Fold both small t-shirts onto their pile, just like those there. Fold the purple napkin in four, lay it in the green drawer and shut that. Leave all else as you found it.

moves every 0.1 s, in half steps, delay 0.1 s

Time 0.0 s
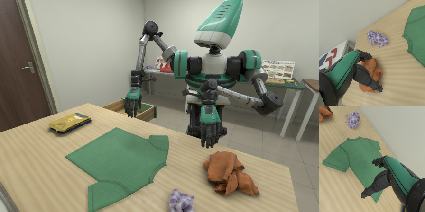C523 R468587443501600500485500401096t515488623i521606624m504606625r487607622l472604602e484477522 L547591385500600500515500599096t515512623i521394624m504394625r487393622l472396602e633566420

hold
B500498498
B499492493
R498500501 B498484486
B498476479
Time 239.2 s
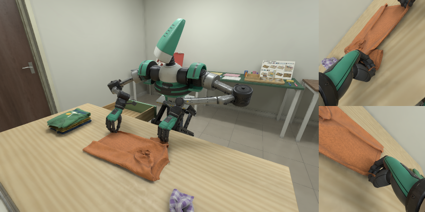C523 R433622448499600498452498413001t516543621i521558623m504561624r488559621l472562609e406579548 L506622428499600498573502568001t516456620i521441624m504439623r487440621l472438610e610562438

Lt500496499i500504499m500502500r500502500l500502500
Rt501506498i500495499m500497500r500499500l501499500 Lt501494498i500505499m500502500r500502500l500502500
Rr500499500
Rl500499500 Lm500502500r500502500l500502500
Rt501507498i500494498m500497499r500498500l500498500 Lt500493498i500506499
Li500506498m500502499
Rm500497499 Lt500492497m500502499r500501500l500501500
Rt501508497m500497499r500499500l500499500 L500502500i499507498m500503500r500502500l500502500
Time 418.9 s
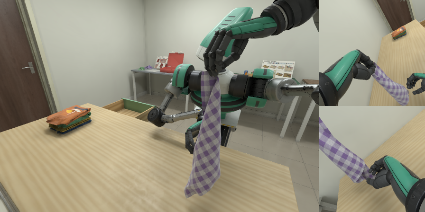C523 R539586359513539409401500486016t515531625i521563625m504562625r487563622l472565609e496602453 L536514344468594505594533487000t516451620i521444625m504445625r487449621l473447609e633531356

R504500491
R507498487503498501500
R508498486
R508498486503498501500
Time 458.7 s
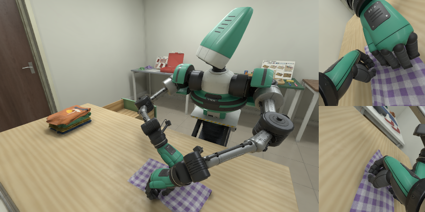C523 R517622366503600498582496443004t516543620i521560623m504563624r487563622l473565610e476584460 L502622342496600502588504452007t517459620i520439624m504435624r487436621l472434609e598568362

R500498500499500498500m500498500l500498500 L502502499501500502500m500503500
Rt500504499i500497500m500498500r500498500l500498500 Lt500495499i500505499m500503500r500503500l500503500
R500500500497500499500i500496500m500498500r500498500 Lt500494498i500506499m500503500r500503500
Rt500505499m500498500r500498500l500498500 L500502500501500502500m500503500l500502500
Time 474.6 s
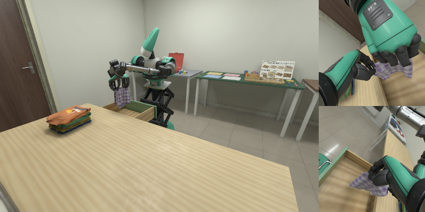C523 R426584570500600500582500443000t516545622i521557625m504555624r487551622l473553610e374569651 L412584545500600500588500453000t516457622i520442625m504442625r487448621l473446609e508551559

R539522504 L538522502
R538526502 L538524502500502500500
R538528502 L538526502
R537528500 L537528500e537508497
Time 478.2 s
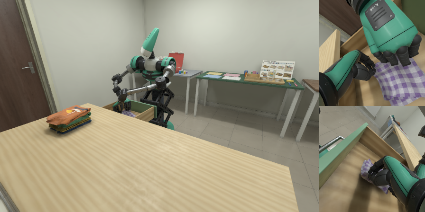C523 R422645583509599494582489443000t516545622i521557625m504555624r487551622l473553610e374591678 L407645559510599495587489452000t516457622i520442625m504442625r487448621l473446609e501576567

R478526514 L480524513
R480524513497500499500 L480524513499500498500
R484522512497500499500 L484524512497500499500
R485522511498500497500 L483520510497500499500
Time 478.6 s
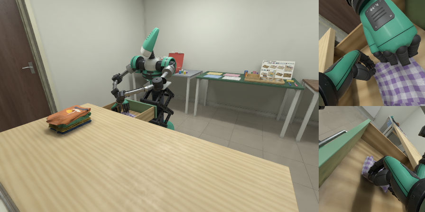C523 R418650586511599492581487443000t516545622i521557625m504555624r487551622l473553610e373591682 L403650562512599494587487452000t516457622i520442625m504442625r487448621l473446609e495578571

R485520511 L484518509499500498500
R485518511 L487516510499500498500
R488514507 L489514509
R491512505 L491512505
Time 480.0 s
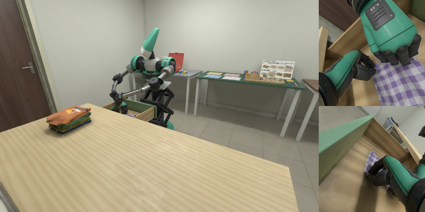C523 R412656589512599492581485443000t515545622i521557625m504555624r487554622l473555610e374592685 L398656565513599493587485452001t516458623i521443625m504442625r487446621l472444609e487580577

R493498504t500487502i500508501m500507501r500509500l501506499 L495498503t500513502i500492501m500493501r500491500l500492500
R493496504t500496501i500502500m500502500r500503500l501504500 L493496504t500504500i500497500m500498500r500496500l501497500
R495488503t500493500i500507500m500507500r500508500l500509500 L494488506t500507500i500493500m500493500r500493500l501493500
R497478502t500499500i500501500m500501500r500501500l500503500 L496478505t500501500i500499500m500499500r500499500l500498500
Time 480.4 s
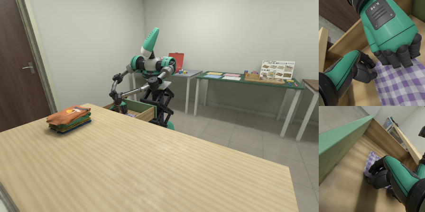C523 R411656590512599492581485443018t515530625i521563626m504563625r487564622l473564609e373591686 L396656566513599493587485452020t515471625i521436625m504436625r488436621l472434609e485579578

R497468502t500494500i500506500m500506500r500506500l500506500 L497468502t500506500i500494500m500494500r500494500l500494500
R497460504t500498500i500502500m500502500r500502500l500502500 L498462501t500502500i500498500m500498500r500498500l500498500
R496454505t500494500i500505500m500505500r500505500l500506500 L499456503t500505500i500495500m500496500r500495500l500495500
R494452506t500498500i500501500m500501500r500501500l500502500 L501452502t500502500i500498500r500498500l500498500
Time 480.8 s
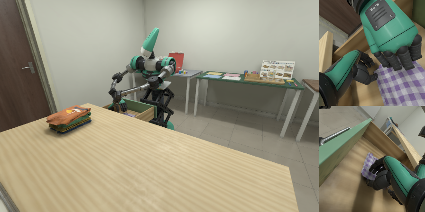C523 R410651591512599491581485443027t515526625i521568625m504568625r487568622l473570609e372589687 L395651567513599493587485452029t515475624i521431625m504431625r488431621l472429609e486577575

R495448507t500496500i500504500m500503500r500503500l500504500 L500446500t500503500i500497500m500497500r500497500l500497500
R496444509t500498500i500502500l500501500 L502446499t500502500
R496444509t500497500i500503500m500503500r500503500l500502500 L501444502t500502500m500498500r500498500l500498500e509470483
R495446512 L504446503t500502500i500499500r500498500
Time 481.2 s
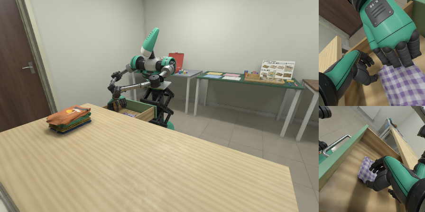C523 R409638592512599491581485443035t515522625i521572625m504572625r487572622l473575609e369585690 L395639567513599492587485452036t515478624i521428625m504428625r487427621l472425609e489572572

R496448514l500502500 L504448503m500499500l500499500
R496452514t500499500i500501500m500501500r500501500e487474514 L505452502i500499500m500499500l500499500
R497458511 L504456500t500501500
R499464510 L503464501
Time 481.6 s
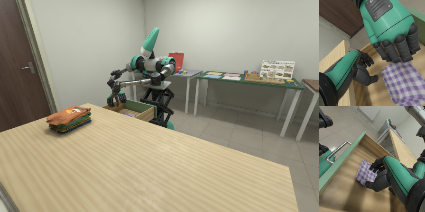C523 R408627595512599491581485443039t515520625i521574625m504574625r487574622l473576609e367580693 L396628567513599492587485452039t515480624i521427625m504426625r487425621l472424609e491567568

R499480507 L502480499
R499492503 L502492499
hold
hold
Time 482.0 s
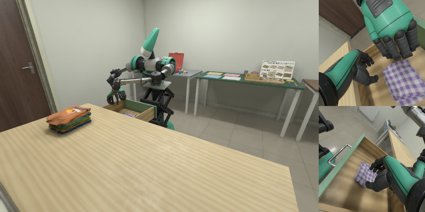C523 R408623597512599492581485443039t515520625i521574625m504574625r487575622l473576609e366577694 L396623567513599493587485452040t515480624i521426625m504426625r487425621l472424609e492565567

L509504491
L520508482
L529514474
L531516469
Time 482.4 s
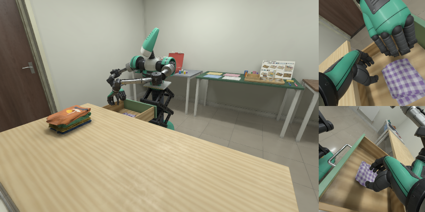C523 R407623597512599492581485443039t515520625i521574625m504574625r487575622l473576609e366577694 L398624565513599493587485452040t515480624i521426625m504426625r487425621l472424609e494565566

L532520468e525504491
L534524467e526504490
L536528466
L537532468
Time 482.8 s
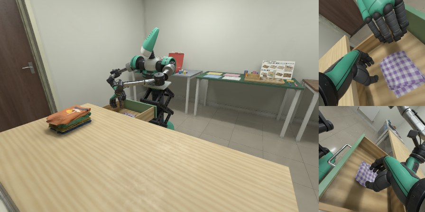C523 R407623597512599492581485443039t515520625i521574625m504574625r487575622l473576609e366577694 L405628558513599492587485452040t515480624i521426625m504426625r487425621l472424609e499567564

L535532469498500501500
L533534470495500503500
L533536472491500505500
L534540474488498507500
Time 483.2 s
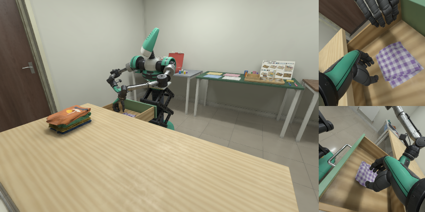C523 R407623597512599492581485443039t515520625i521574625m504574625r487575622l473576609e366577694 L413635551512599491587485452040t515480624i521426625m504426625r487425621l472424609e506570563

L530542476488498507500
L527542478489498504500
L524542482489498504500e524508498
L520540487490500506500
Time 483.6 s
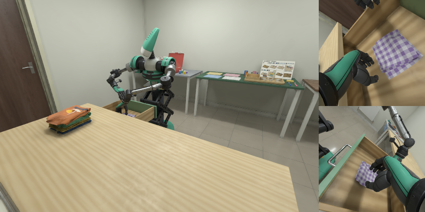C523 R407623597512599492581485443039t515520625i521574625m504574625r487575622l473576609e366577694 L419644545508598483588485455040t515480624i521426625m504426625r487425621l472424609e513574562

L518534487491500505500
L515530489493498504500
L508516493
hold
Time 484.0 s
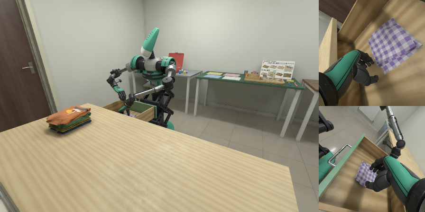C523 R407623597512599492581485443039t515520625i521574625m504574625r487575622l473576609e366577694 L423652542505597476589485457040t515480624i521426625m504426625r487425621l472424609e517576562

hold
hold
L497506504
L497512506
L497516506
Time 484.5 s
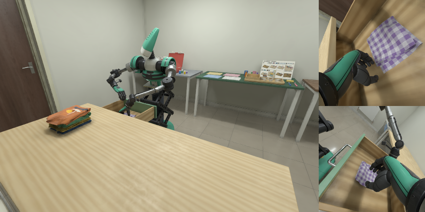C523 R407623597512599492581485443039t515520625i521574625m504574625r487575622l473576609e366577694 L423653542505597476589485457040t515480624i521426625m504426625r487425621l472424609e517577562

L497516504
L499514503
L499508503
L500504500
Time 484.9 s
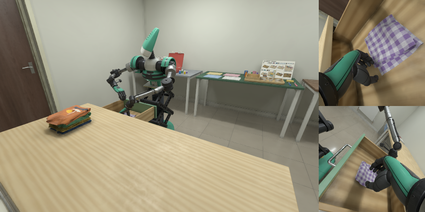C523 R407623597512599492581485443039t515520625i521574625m504574625r487575622l473576609e366577694 L423657543505597476589485457040t515480624i521426625m504426625r487425621l472424609e516578563

L502502499
L505502497
L509500495
L510500494i501499500
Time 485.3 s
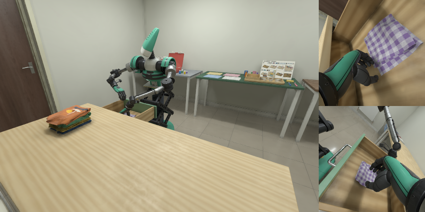C523 R407623597512599492581485443039t515520625i521574625m504574625r487575622l473576609e366577694 L423657543505597476589485457040t515480624i521426625m504426625r487425621l472424609e516579563

L513500495
L513500495
L513502495
L512502493
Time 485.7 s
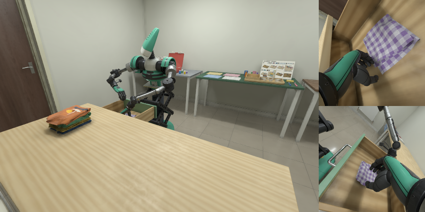C523 R407623597512599492581485443039t515520625i521574625m504574625r487575622l473576609e366577694 L425657542505597476589485457040t515481624i521425625m504426625r487425621l472424609e519579563

L512500493
L511502496i499501501
L510502497
hold
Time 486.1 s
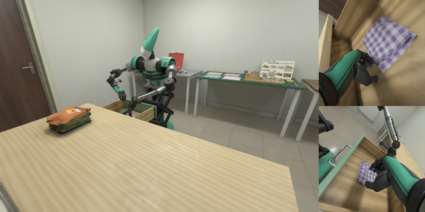C523 R407623597512599492581485443039t515520625i521574625m504574625r487575622l473576609e366577694 L428657540504597476589485457040t515481624i521425625m504426625r487425621l472424609e521579563

L502502499i500501500
hold
Li501501499
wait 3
L500500504500488500500
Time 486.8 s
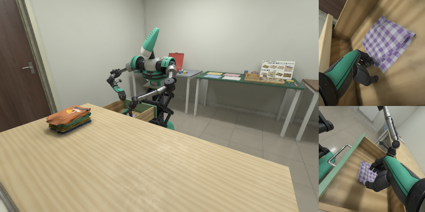C523 R407623597512599492581485443039t515520625i521574625m504574625r487575622l473576609e366577694 L429657540505597476589485457039t515481624i521427625m504426625r487425621l472424609e521579563

L501500506499474498500t500499500r500502500l500502500
L503500505499466498500m500501500r500501500l500501500e506486494
L501500506500466500500r500502500l500502500
L501500506500470500500r500499500l501500500
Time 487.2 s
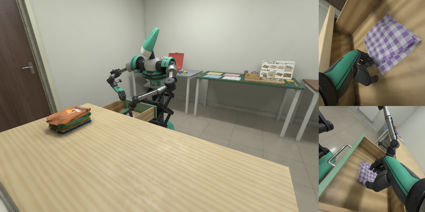C523 R407623597512599492581485443039t515520625i521574625m504574625r487575622l473576609e366577694 L429657541509597477595484472039t515480624i521427625m504426625r487427621l472425609e522577562

L500500504500476500500r500501500
L500500504498480501500i500500501r500500501
L500502504499480503500t500499500m500501500r500501500
L503502505499476507500t501495499i500501500r500505500l499505500
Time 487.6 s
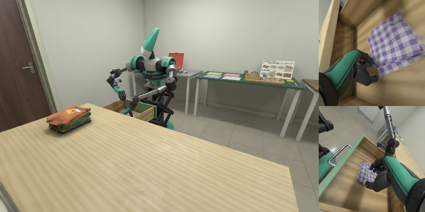C523 R407623597512599492581485443039t515520625i521574625m504574625r487575622l473576609e366577694 L429657542513597479598485491038t515480624i521428625m504427625r487427622l473425609e524577562

L503504505500474512500t500499500i500499500r500500499l499500500
L505504504501480518500r500499500l500499500
L505506504500488521500
L505506502497494520500
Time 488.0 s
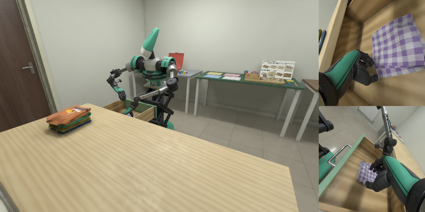C523 R407623597512599492581485443039t515520625i521574625m504574625r487575622l473576609e366577694 L429658543508598481600494508035t515478624i521429625m504428625r487428621l472426609e528579563

L503506501498498517500
L502504499499500510500
hold
hold
